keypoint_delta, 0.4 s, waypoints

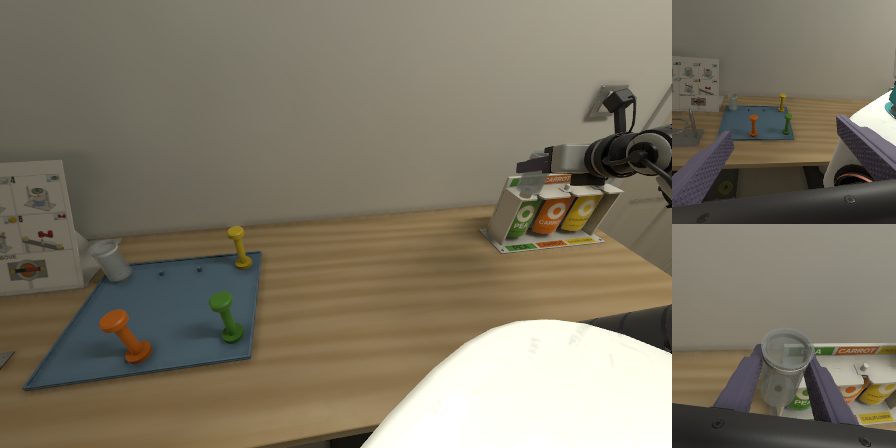R 451 259 574, 4 50 87, 100 0 -5, 47. L -253 45 -216, 1 34 94, 97 -25 7, 128. Base. Head -43 36. Camera 1370, 0 59 81, 100 0 0

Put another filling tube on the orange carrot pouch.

R589494511535500506524500488 L500500500 B500500500
